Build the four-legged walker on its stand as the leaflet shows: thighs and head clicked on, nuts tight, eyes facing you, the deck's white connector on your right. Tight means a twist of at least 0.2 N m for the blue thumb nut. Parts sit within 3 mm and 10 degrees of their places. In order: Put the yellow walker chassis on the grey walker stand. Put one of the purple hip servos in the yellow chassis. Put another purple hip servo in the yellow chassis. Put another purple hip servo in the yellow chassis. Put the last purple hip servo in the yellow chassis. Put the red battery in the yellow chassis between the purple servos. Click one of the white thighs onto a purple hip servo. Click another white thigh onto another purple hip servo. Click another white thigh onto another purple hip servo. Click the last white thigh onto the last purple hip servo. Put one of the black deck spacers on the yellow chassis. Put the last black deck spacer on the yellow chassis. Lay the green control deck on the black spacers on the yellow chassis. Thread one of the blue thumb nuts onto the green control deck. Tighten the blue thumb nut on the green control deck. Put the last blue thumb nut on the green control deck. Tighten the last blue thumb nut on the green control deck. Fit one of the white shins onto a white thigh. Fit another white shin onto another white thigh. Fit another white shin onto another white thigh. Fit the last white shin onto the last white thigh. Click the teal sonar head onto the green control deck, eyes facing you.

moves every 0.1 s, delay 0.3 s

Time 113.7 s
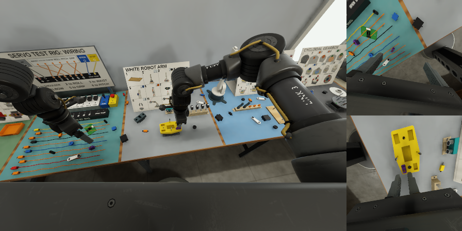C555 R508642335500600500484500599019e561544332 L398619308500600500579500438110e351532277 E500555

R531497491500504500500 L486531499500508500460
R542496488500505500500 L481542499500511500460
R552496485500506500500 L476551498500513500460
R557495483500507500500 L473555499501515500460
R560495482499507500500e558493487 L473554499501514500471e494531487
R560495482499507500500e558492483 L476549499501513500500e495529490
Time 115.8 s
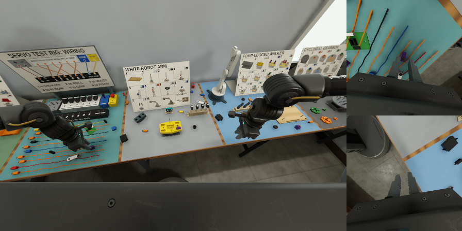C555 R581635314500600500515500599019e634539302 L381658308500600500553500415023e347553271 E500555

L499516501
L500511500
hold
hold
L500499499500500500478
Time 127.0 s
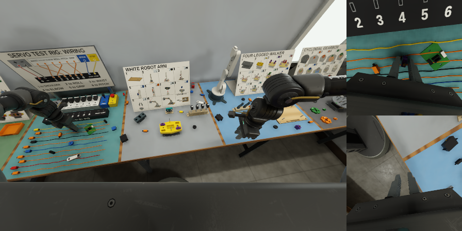C555 R581635314500600500515500599019e634539302 L341664338500600500599500483017e357560289 E500555

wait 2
L500491500
L500479500
L502462500500501500500
L505450499e491470487
L515443499500504500500e491466486
L527444498499506500500
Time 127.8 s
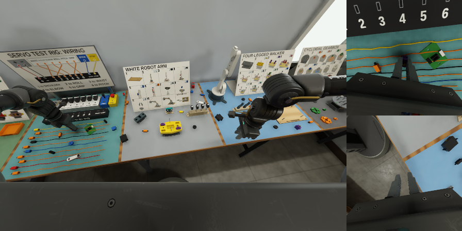C555 R581635314500600500515500599019e634539302 L341661338500600500599500483012e356557288 E500555

L543456498499511500500
L555471497499514500500
L564485497499516500500
L567494497499516500500e508493513
L569499496499517499500e512494519
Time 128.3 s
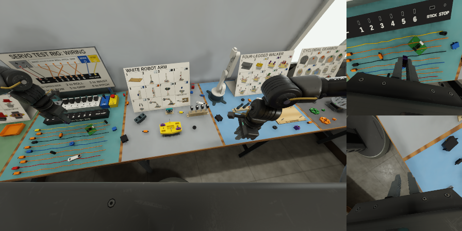C555 R581636314500600500515500599019e634540302 L351638338500600501597500475012e351545282 E500555

L569500495500517499500e514495522
L569499496500517499500e518496527
L569500496500517499500e525496533
L568501496499516499500
L568500496499516500500
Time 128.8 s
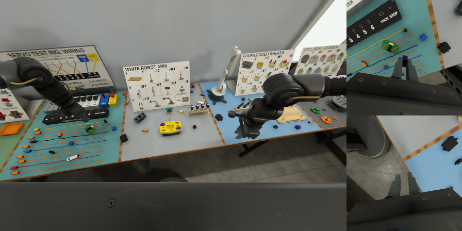C555 R581635314500600500515500599019e634539302 L383633336499600500586501449012e355541287 E500555

L568500496499517500500
L568501495500517499500e543498538
L568501496500517499500e546497537
L567500496500517499500e550498535
L567499496500516500500e553499533
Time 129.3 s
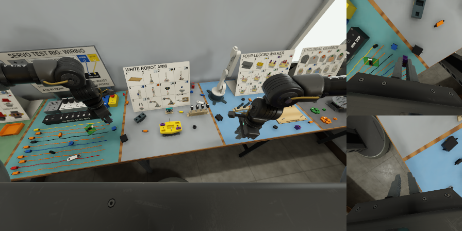C555 R581635314500600500514500599019e634539302 L416633335499600500569501427012e370540305 E500555

L568500496500516500500e559500531
L567500496500516500500e561500527
L567500496500517499500e561500522
L565500496500516499500
L562501496500515500500
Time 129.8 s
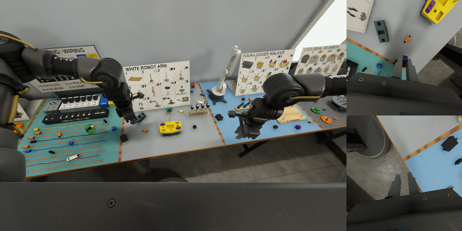C555 R581634314500600500514500599019e634538302 L449632333499600500546500411012e396538322 E500555

L551507497500513500500
L538516498500510500500
L520527499
L507534499
L500534499
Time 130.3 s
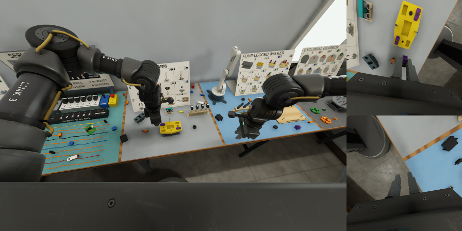C555 R581635314500600500515500599019e634539302 L480634331499600500521500402012e425540331 E500555

L499527500e503518500
L499515500
L500505500
hold
L500500500
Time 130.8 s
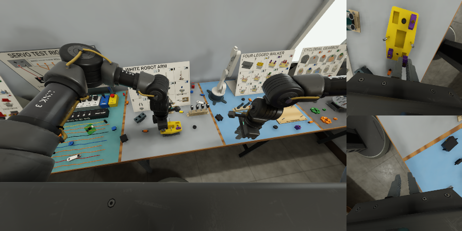C555 R581635314500600500514500599019e634539302 L485648331499600500517500401012e432551332 E500555

hold
hold
hold
L500502501500501500500
L500505502
